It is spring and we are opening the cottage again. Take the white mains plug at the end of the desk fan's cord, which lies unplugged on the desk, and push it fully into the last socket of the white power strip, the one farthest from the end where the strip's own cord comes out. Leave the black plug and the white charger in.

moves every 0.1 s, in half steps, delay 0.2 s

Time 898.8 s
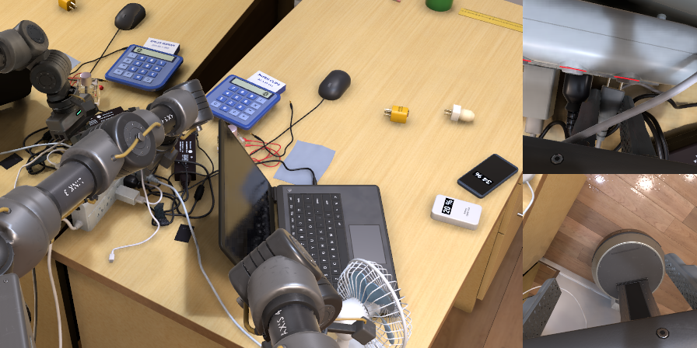C543 R522760415500600500531500405110e523674355 L448827591469594516543499590021e450745523

L478504510
L476504511
L474504511
L471504513
L469504513
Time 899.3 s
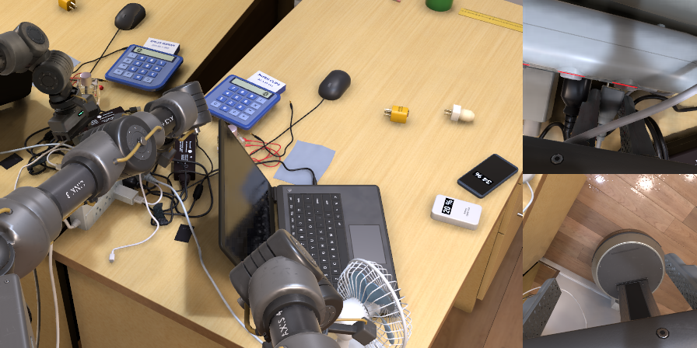C543 R522760415500600500531500405110e523674355 L447827591469594516544499590021e449746523

L469504513502498506500
L471504513
L469504513
L467504516505500507500
L464504517
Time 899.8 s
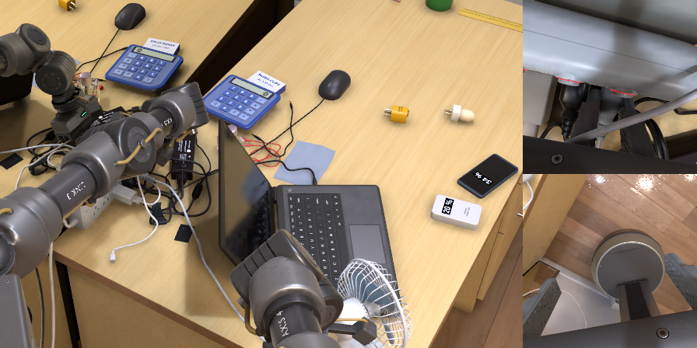C543 R523760415500600500531500405110e522674355 L446827591469594515543500590021e449747523

L497504503500500500500
hold
L495504504500500500500
L491504503
L492504503
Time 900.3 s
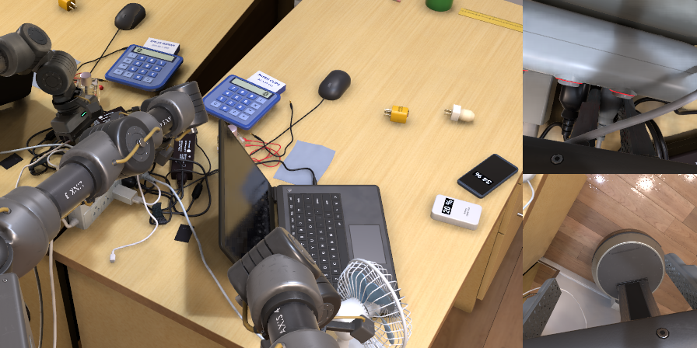C543 R522760416500600500532500405110e522674355 L446827592470594515543500590021e449746523

L495504504
hold
L498504501
L506502498500504500500
L514502493499506498500
